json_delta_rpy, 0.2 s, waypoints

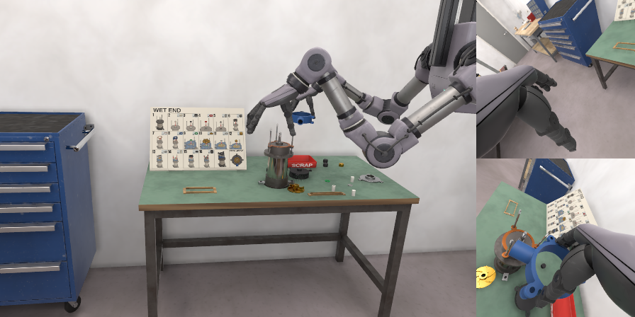R 524 -445 327, 0 0 -100, 100 -8 0, 96, tips 15 -10 124, 26 105 125, 5 104 125, -15 98 122, -38 95 107. L 590 285 412, 0 0 -100, -100 0 0, 96, tips 15 12 123, 26 -105 124, 5 -106 125, -16 -106 122, -40 -102 103. Base. Camera 493 1326 653, 17 -94 -30, -98 -19 4

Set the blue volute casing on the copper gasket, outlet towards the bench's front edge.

{"right": {"position": {"x": 40.3, "y": 40.0, "z": 13.0}, "rotation": {"roll": 0.0, "pitch": 0.0, "yaw": 9.0}, "grip": 0.88, "thumb": {"thumb_x": 1.7, "thumb_y": 30.4, "thumb_z": 4.2}, "index": {"index_x": -1.0, "index_y": -15.7, "index_z": 3.6}, "middle": {"middle_x": 0.0, "middle_y": -12.4, "middle_z": -0.1}, "ring": {"ring_x": -0.2, "ring_y": -4.0, "ring_z": 0.6}, "little": {"little_x": -0.9, "little_y": 2.2, "little_z": -1.1}}, "left": {"position": {"x": 0.1, "y": 0.3, "z": 0.1}, "rotation": {"roll": -0.1, "pitch": 0.0, "yaw": 0.0}, "thumb": {"thumb_x": 0.0, "thumb_y": -0.1, "thumb_z": 0.0}, "index": {"index_x": 0.0, "index_y": 0.1, "index_z": 0.0}}, "base": {"forward": 0.1, "left": 0.0, "turn_left": 0.0}}
